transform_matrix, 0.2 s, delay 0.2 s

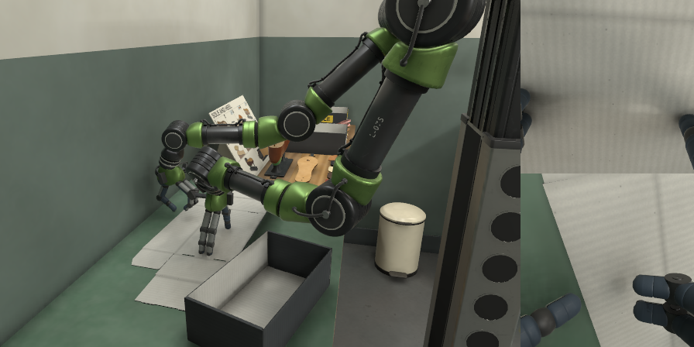R 678 -135 26, -29 6 -95, -94 18 30, 40, tips 0 -29 129, 12 28 130, -12 27 130. L 526 -23 15, 4 0 -100, -9 -100 -1, 126, tips 0 74 146, 12 -74 147, -12 -75 147. Base. Camera 186 905 552, 22 -92 -34, -97 -23 0
right matrix: -0.192 -0.937 -0.293 0.678 -0.981 0.183 0.059 -0.135 -0.002 0.299 -0.954 0.026; gripper: 0.040; thumb: 0.000 -0.029 0.129; index: 0.012 0.028 0.130; middle: -0.012 0.027 0.130
left matrix: 0.995 -0.089 0.043 0.526 -0.090 -0.996 0.005 -0.023 0.043 -0.008 -0.999 0.015; gripper: 0.126; thumb: 0.000 0.074 0.146; index: 0.012 -0.074 0.147; middle: -0.012 -0.075 0.147
base: 0.000 0.000 0.000

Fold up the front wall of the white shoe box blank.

right matrix: -0.205 -0.931 -0.301 0.682 -0.979 0.195 0.064 -0.135 -0.001 0.308 -0.952 0.020; thumb: 0.000 -0.028 0.129; middle: -0.012 0.028 0.130
left matrix: 0.994 -0.103 0.032 0.521 -0.104 -0.994 0.034 -0.021 0.028 -0.037 -0.999 0.006; gripper: 0.117; thumb: 0.000 0.072 0.147; index: 0.012 -0.072 0.147; middle: -0.012 -0.070 0.148
